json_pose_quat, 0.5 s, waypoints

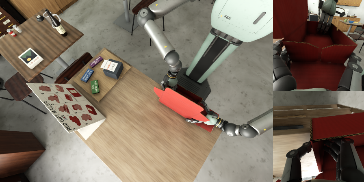R 494 -104 31, 25 12 -96, -7 99 11, 22, tips 0 -19 143, 23 23 145, 0 21 146, -23 20 146. L 500 115 34, 5 -98 -18, -100 -5 0, 126, tips 0 91 135, 23 -92 135, 0 -85 140, -23 -85 140. Base. Camera 865 -19 894, -24 -28 -93, -64 77 -6
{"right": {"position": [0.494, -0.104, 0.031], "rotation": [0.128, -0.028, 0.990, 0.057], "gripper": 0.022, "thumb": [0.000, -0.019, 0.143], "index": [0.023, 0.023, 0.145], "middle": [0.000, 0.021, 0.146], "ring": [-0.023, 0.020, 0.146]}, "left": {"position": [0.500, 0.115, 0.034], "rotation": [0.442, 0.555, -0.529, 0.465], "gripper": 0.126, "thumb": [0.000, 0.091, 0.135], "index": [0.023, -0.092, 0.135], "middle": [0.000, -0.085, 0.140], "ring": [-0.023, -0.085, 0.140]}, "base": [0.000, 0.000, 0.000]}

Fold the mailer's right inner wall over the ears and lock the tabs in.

{"right": {"position": [0.494, -0.107, 0.033], "rotation": [0.118, -0.031, 0.990, 0.075], "gripper": 0.005, "thumb": [0.000, -0.003, 0.137], "index": [0.023, 0.016, 0.144], "middle": [0.000, 0.009, 0.143], "ring": [-0.023, 0.010, 0.143]}, "left": {"position": [0.500, 0.114, 0.034], "thumb": [0.000, 0.090, 0.136], "index": [0.023, -0.091, 0.134], "middle": [0.000, -0.084, 0.140], "ring": [-0.023, -0.084, 0.140]}}
